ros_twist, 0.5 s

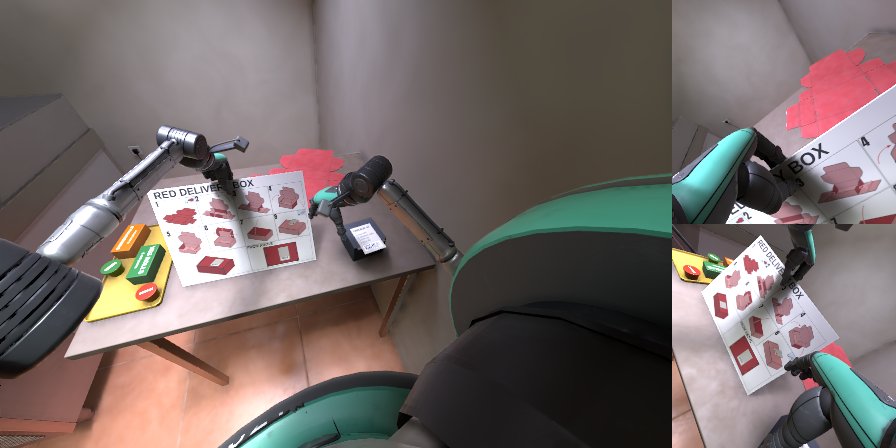R 432 -231 1039, 0 0 -100, 97 26 0, 96, tips 15 -12 123, 21 106 124, 4 106 125, -13 107 122, -28 104 102. L 681 -46 1068, 3 -1 -100, -96 27 -3, 0, tips 15 -34 124, 23 -49 125, 6 -48 123, -9 -41 57, -22 -41 52. Base. Head -31 46. Camera 74 -42 1463, 59 -36 -72, -51 -86 1

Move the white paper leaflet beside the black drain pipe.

right_twist: {linear: {x: 0.000, y: 0.000, z: 0.000}, angular: {x: 0.00, y: 0.00, z: 0.00}}
right_gripper: {position: 0.096}
right_thumb: {thumb_x: 0.000, thumb_y: 0.000, thumb_z: 0.000}
right_index: {index_x: 0.000, index_y: 0.000, index_z: 0.000}
right_middle: {middle_x: 0.000, middle_y: 0.000, middle_z: 0.000}
right_ring: {ring_x: 0.000, ring_y: 0.000, ring_z: 0.000}
right_little: {little_x: 0.000, little_y: 0.000, little_z: 0.000}
left_twist: {linear: {x: -0.061, y: 0.019, z: 0.033}, angular: {x: 0.00, y: 0.00, z: 0.00}}
left_gripper: {position: 0.000}
left_thumb: {thumb_x: 0.000, thumb_y: 0.000, thumb_z: 0.000}
left_index: {index_x: 0.000, index_y: 0.000, index_z: 0.000}
left_middle: {middle_x: 0.000, middle_y: 0.000, middle_z: 0.000}
left_ring: {ring_x: -0.001, ring_y: -0.003, ring_z: -0.003}
left_little: {little_x: 0.000, little_y: 0.000, little_z: 0.000}
cmd_vel: {linear: {x: 0.000, y: 0.000}, angular: {z: 0.000}}
head: {pan: 0.00, tilt: 0.00}
